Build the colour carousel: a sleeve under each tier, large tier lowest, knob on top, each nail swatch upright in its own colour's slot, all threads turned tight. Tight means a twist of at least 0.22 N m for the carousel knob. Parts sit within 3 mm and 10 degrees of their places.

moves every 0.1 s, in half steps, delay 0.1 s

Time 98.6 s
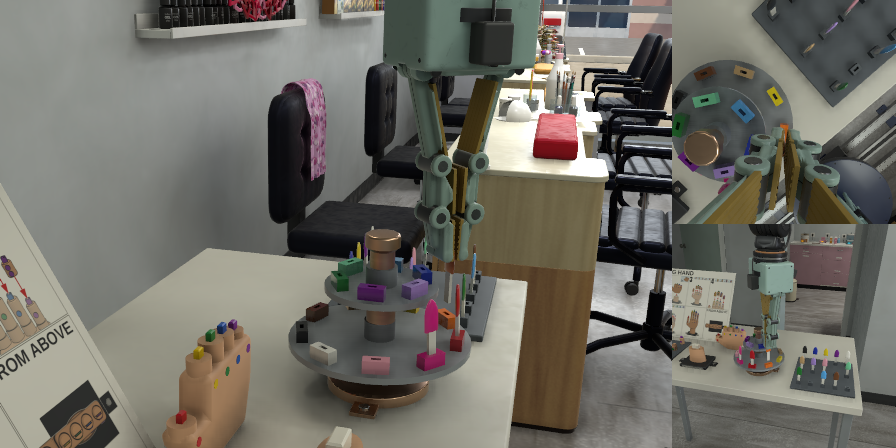C516 R529557435500600500591500542003e584373403

R500508500
R500514500
R499518501
R500518500
R500518500
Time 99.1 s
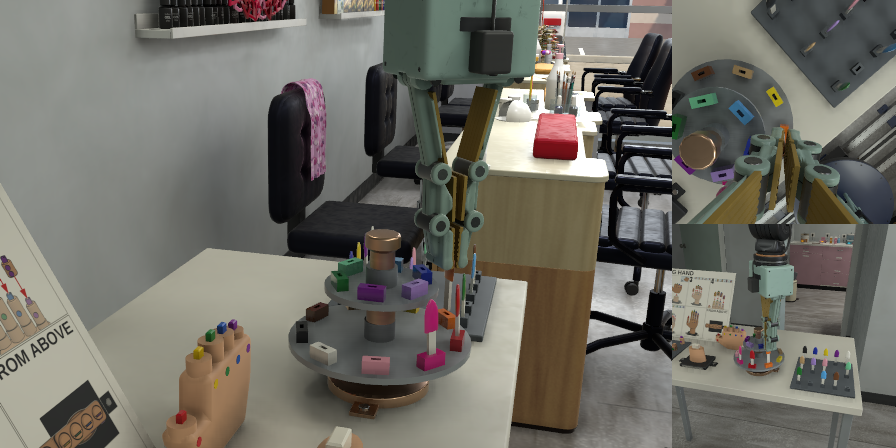C516 R529559435500600500591500542003e582374404

R499518499
R500512500
R500506500
hold
hold
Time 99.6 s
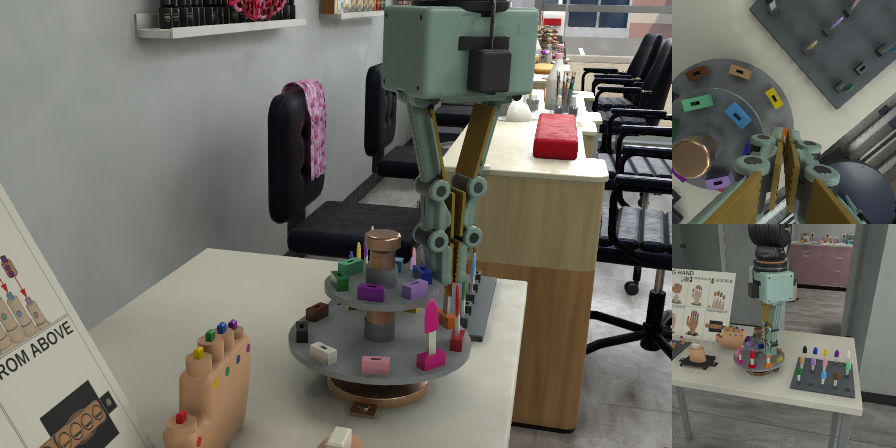C516 R529563435500600500591500542003e580376405

R500500500500500500510
R500500500500500500507
hold
hold
hold
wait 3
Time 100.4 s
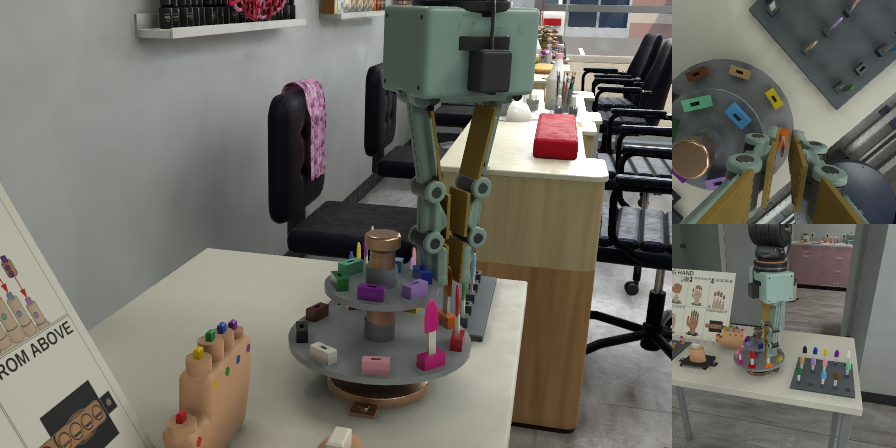C516 R529563435500600500591500542013e580376405

R500480500500502500500
R500446500500508500500
R508424518500518500500
R517430552500528500500
R527466584499534499500
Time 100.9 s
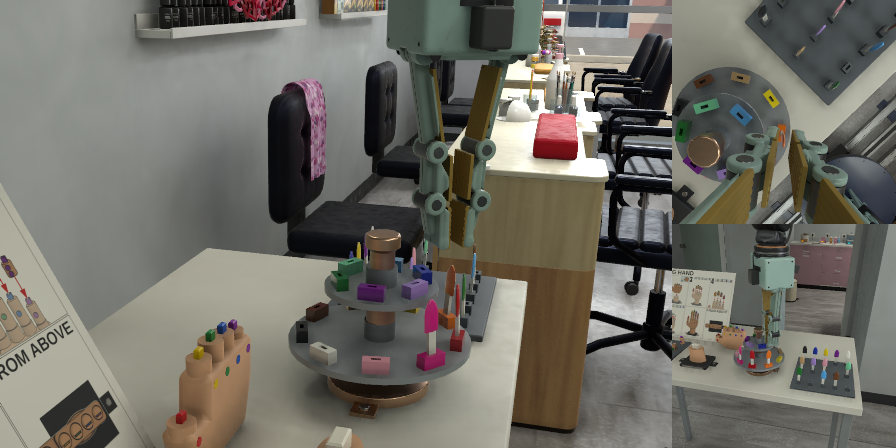C516 R530552437499600501594501534013e586371402

R535508602499538499500
R535538611501538499500
R537550615501538499500
R537546615501538499500
R539548615504538498500
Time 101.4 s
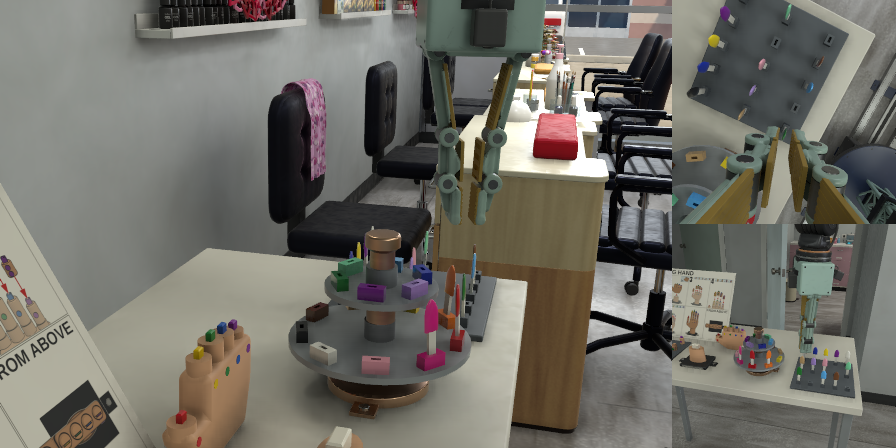C516 R538556464500600498600500501013e590375417

R536546607504536498500
R532538588506530500500
R521530565506522500500
R512524534506514500500
R505514513
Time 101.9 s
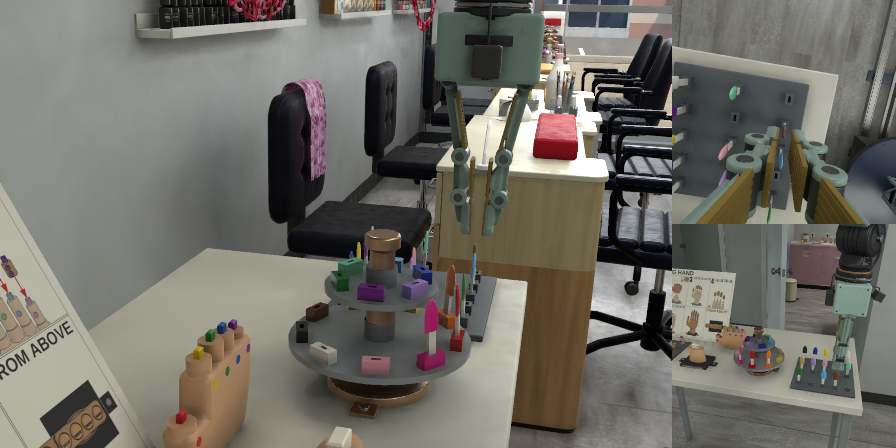C516 R546565486499600498597500475013e591384435

R503508503504502498500
hold
hold
R500500500
R500512500
